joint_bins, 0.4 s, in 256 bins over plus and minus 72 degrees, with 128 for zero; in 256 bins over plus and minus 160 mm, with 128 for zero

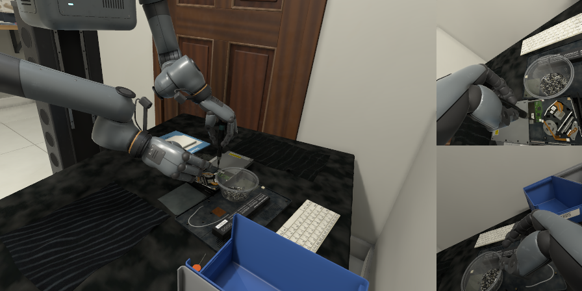R joints 36 50 -73 102 151 32 -16, 542 -30 637, 30 81 -50, 94 -35 1, 8, tips 16 29 123, 25 64 125, 6 44 75, -13 40 67. L joints 6 18 -45 102 -22 -89 76, 487 125 630, -2 8 -100, -87 -50 -3, 8, tips 16 -34 123, 24 -57 124, 6 -59 124, -14 -43 56. Torso joints 526. Base. Camera 883 -468 960, -50 74 -44, 81 59 7

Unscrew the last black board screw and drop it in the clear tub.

128 128 128 128 128 128 128 21 128 128 128 128 128 128 128 128 128 128 128 128 132 167 125 146 180 179 66 0 128 128 128 128 128 128 128 128 128 128 128 128 128 128 128 128
